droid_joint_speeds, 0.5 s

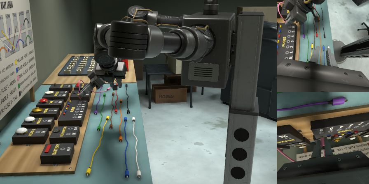R joints 101 -11 -120 89 -39 -35 -24, 601 144 84, 66 38 -65, -49 87 1, 12. L joints 123 73 -119 136 -46 20 77, 381 258 179, 7 -64 -76, -99 -12 0, 23. Torso joints 710. Base. Camera -103 1410 536, 31 -90 -30, -95 -32 -1

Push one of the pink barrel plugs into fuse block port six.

[-0.07, 0.00, 0.03, -0.02, -0.02, -0.09, -0.04, 1.00, 0.01, 0.00, 0.00, 0.00, 0.00, 0.01, 0.01, 0.79, -0.003, 0.000, 0.000, 0.000]
